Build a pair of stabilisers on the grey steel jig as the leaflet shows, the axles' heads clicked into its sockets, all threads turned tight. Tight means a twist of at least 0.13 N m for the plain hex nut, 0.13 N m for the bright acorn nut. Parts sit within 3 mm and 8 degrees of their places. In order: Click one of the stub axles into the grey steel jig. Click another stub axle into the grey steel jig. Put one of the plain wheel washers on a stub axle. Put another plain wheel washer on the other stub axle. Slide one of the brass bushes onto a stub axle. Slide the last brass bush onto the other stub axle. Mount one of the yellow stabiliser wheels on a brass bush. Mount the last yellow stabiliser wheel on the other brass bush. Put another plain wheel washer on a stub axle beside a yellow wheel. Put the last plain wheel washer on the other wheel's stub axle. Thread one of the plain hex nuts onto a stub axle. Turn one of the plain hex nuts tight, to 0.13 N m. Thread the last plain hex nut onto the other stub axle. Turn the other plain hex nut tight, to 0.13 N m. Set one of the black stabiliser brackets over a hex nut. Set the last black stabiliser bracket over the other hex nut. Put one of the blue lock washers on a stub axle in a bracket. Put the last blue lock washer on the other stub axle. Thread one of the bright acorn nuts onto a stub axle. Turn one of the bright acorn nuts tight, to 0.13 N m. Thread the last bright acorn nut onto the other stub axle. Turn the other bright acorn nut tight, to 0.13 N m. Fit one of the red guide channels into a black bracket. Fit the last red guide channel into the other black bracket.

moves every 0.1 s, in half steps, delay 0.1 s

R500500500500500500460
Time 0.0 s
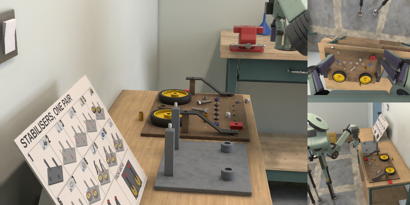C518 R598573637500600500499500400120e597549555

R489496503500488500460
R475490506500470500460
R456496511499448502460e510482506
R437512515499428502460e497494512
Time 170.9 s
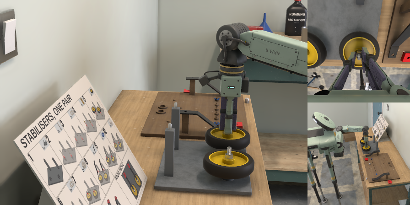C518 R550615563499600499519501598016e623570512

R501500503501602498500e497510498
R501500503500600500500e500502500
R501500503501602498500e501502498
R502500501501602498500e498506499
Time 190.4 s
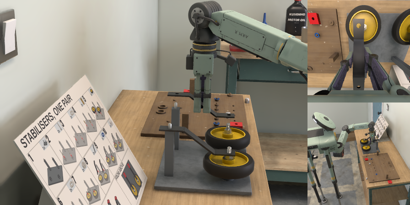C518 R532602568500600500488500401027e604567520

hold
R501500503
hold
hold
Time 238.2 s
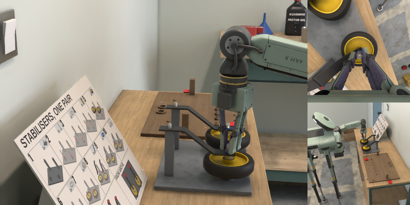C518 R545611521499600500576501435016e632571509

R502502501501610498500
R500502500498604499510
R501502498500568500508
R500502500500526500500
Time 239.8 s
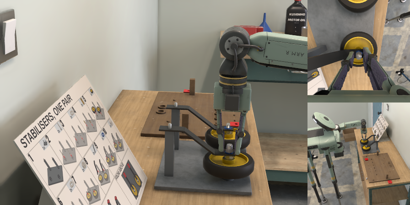C518 R545611521500600500600500496024e634563512

R500498500500388500500e500502500
R500500500500386500500e498510496
R500500500500384500500
R500502500500386500500e498502499
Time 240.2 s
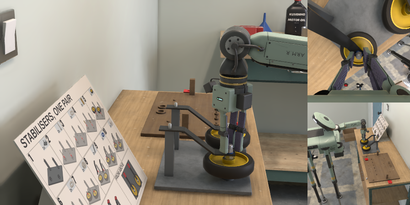C518 R545611521500600500569500572024e634563512

R500500500500388500500e498504499
R500500500500388500500e502498501
R500500500500384500500e498502499
R500500500500386500500
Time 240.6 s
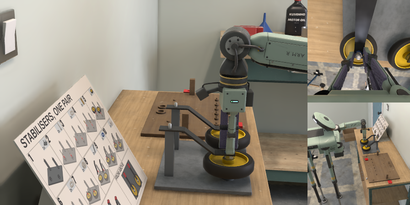C518 R545611521500600500492500600024e635563512

R500500500500386500500e498504499
R502498501500396500484
R500500500500432500500e500500500
R500500500500472500500
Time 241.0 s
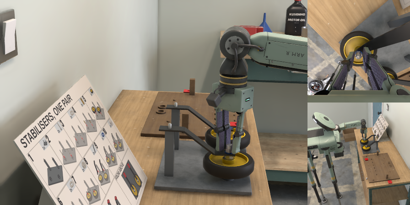C518 R545611521500600500423500563023e634563512

hold
hold
hold
R499500502500508500500
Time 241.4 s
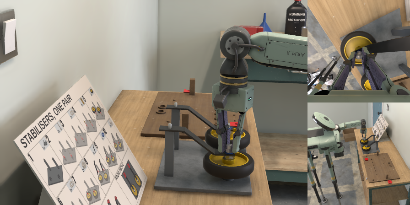C518 R546611521500600499415500553016e635563512

R499500502500542500500
R499500502500578500500
R499500502500596500500
R499500502500598500500
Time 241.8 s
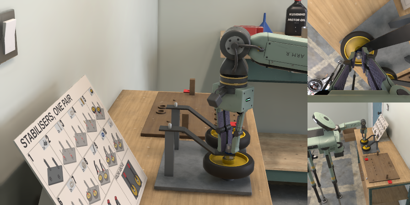C518 R546611521500600499433501575016e634565511

R499500502501600498500
R499500502501602498500
R501500503500600500500
R501500503502600501500e500500500
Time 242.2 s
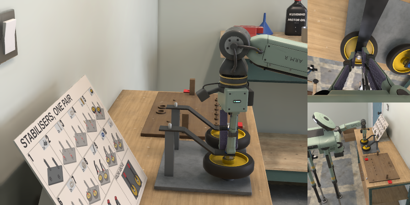C518 R545611521500600499499501600016e633571509

R501500503500602500500
R501500503500600500500
R501500503501602498500e499496502
R501500503501600498500
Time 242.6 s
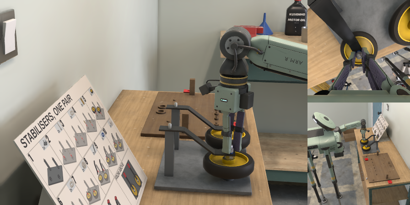C518 R545611521499600499565501576016e632573509

R501500503500600500500e498504499
R502500501501598498500e503492502
R502500501501594498500e503490502
R502500501500588500500
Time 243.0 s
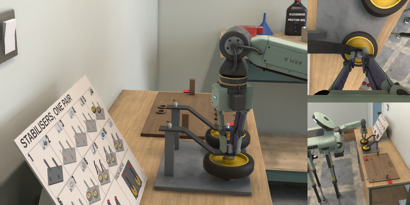C518 R545612521500600500599500515016e632571509

R502500501500574500500
R502500501501560498500e499498502
R502500501500548500500e506480506
R502500501500538500500
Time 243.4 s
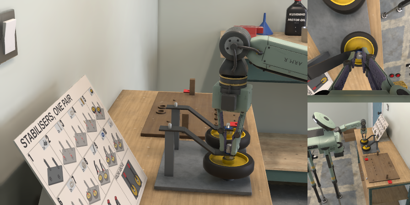C518 R545612521500600500592500461016e632572509

R502500501500522500500
hold
hold
R503500499501500498510
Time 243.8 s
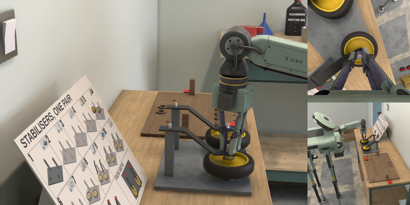C518 R545612521499600500584501446016e633571509

hold
R500500500
hold
R500496500
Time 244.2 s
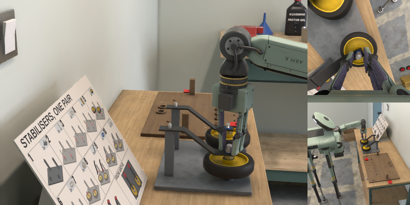C518 R546611521500600501584500446026e633571509

R500476500
R502456508499502502500
R512456545497506501500
R524470583498512499500
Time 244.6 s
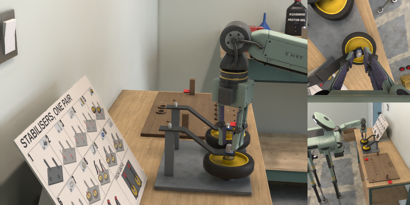C518 R545607522500600501584501445026e632568510

R533484611500516500500
R535494622501518498500e500480507
R537502623501516498500
R537504628501516498500
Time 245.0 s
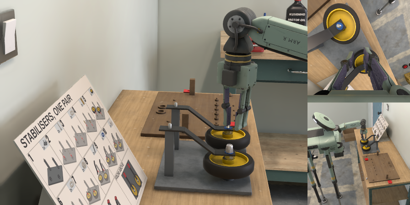C518 R551603543500600500578500437026e633564512

R535506627503518499500
R536506625503518499500e464480518
R537508623503518499500
R538510626501518498500e431500521
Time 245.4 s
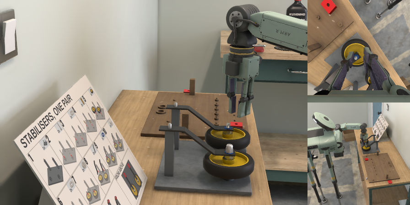C518 R558604570500600500569500428026e627560515

R537512628503518499500e418506527
R537512628503518499500e405510536
R536512625502518501500e400506549
R536514625503518499500e393510561
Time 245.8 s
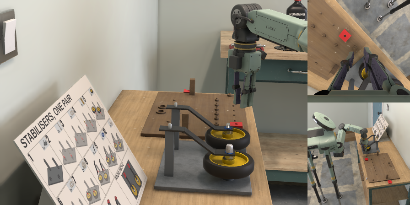C518 R565606597500600499559500419026e611559520

R535516627501518498500e390506576
R537516628501516498500e388510591
R534516624503516499500e399510600
R536516625503518499500e401518613
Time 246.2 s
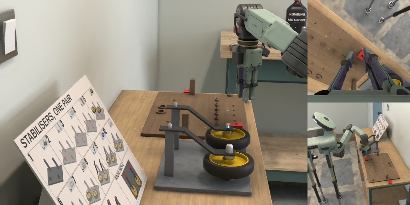C518 R572609623500600499549499413026e588560536

R535518622502518501500e413518623
R536520625502518501500e432506627
R535522622503516499500e441518631
R535524622503516499500e450528636
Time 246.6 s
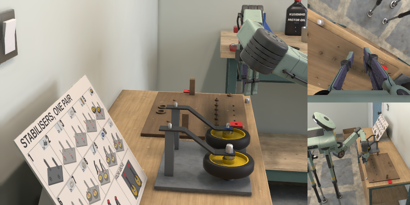C518 R579613650500600499537499407026e569562561

R534530621503516499500e466520632
R534536617502516501500
R528542599502514501500
R522546579502512501500
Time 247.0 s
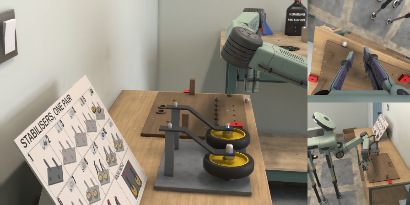C518 R586619675500600499526499403026e560565589

R511534544
R503516514
R497506501
hold
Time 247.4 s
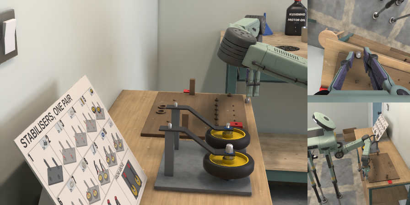C518 R589626686500600499520499402026e559568601

hold
hold
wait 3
R498506499
R497514501503498499500
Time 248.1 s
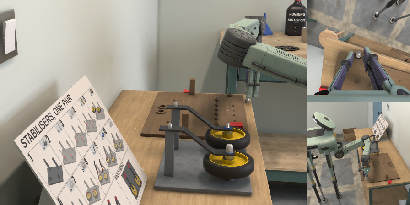C518 R588626686500600500521500402026e559568601

R497524501
R498530499500498500500
R500524500
R500514500500500500482
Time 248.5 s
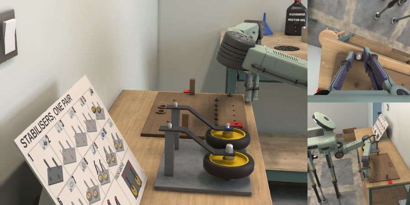C518 R588630686500600501522501402026e558570600

hold
hold
hold
hold
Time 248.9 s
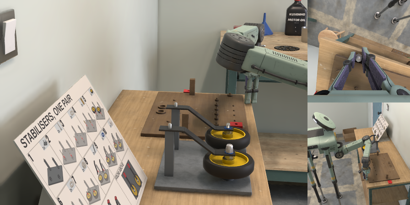C518 R588632686500600501522501402017e558571600

hold
hold
hold
hold
R500496500
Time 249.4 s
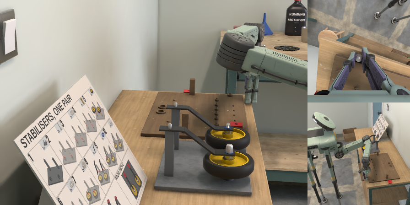C518 R588632686500600501522501402016e558571600

R500488500
R500476500
R499466497500494500500
R491452476500470500500
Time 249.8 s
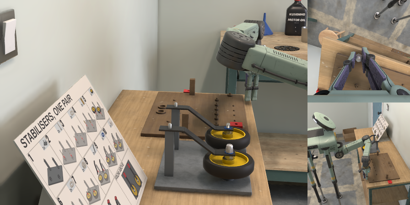C518 R588629686500600501522501402016e559570600

R484440450500442500500e506478445
R479446431498420499500e504488428
R476458424498410499500e512478418
R473466421498404499500e514484415
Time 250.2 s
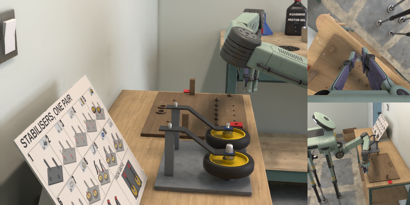C518 R584618675500600501563501423016e560566590

R473472421498404499500e514494415
R475476419498404499500e525486412
R473478421498404499500e528490416
R475478422498406499500e528500419
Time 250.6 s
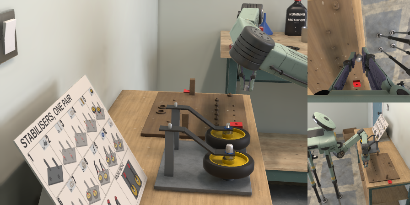C518 R579612658500600501598500482016e565563571

R473480421498406499500e538490418
R473482421498404499500e553474417
R475482422498404499500e544494424
R473484421498406499500e545504427
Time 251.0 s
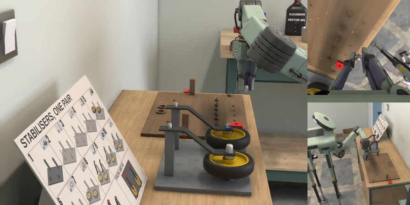C518 R574607641500600501587500550016e574560553

R473486421498406499500e560488429
R475484419497404501500e572474432
R475484422497406501500e558496439
R473486421498404499500e556504443
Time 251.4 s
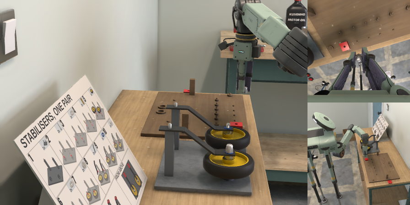C518 R570604623500600500534500594016e586559538

R473488421500404500500e566492449
R475488422499406502500e571482457
R475488422498406499500e557500460
R473490421498406499500e557500464
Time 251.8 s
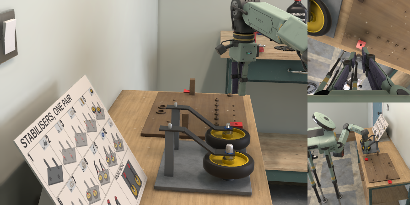C518 R565601606500600500465500594016e600558527

R472492422498406499500e566484472
R473490421499404502500e556496473
R475492422499406502500e548504475
R473496421498406499500e546496481
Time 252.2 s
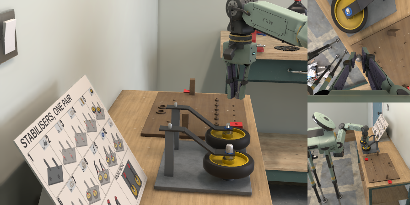C518 R559599589500600501413499549016e613557520

R475496422498406499500e538504483
R475496422500406500500e534506486
R474502423500408500500e532508487
R477510430498416499500e523508489
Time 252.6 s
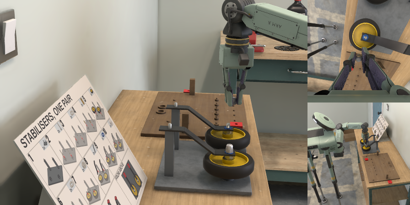C518 R554599572500600501402501482016e622558517

R480516441497428501500e521504492
R488514467497460501500
R497510489499486502500
hold
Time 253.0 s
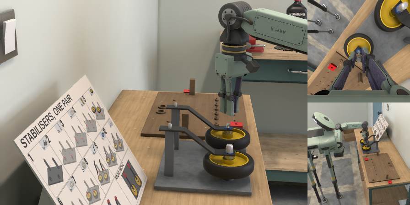C518 R551601562500600500418500443016e626559515

hold
hold
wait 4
R500514500
R500528500
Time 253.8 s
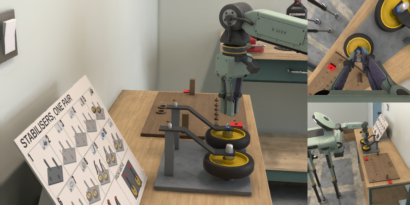C518 R552602562500600500418500443016e627559515

R500532500
R500526500
R500522500
R500520500
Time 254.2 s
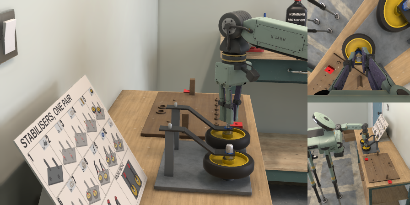C518 R551608562500600500418500443016e627562514

R500514500
R500508500
hold
hold
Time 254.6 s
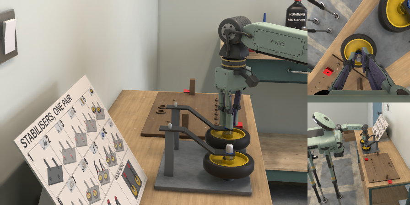C518 R551611562500600500418500443016e627563513

R498504499500546500500
R495504497500592500500
R494504499498612499500e472552488
R493504500498614499500e482526496
